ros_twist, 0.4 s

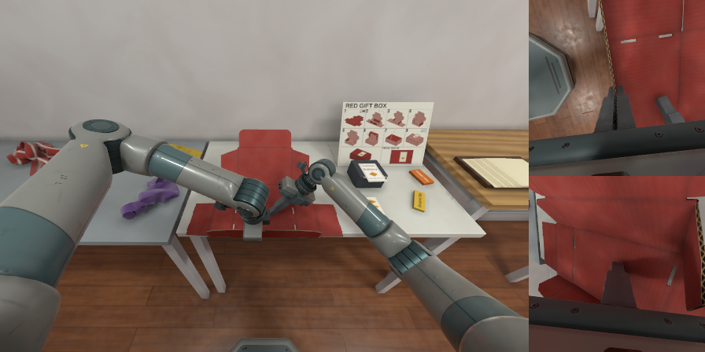R 589 -28 818, 0 58 -81, 0 -81 -58, 0. L 479 31 846, 22 0 -98, 98 0 22, 3. Base. Head 0 43. Camera 137 0 1436, 73 0 -69, 1 -100 0

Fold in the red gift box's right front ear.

right_twist: {linear: {x: -0.009, y: -0.060, z: 0.140}, angular: {x: 0.00, y: 0.00, z: 0.00}}
right_gripper: {position: 0.000}
left_twist: {linear: {x: 0.021, y: 0.001, z: -0.001}, angular: {x: 0.00, y: -0.04, z: -0.01}}
left_gripper: {position: 0.000}
cmd_vel: {linear: {x: 0.000, y: 0.000}, angular: {z: 0.000}}
head: {pan: 0.00, tilt: 0.00}
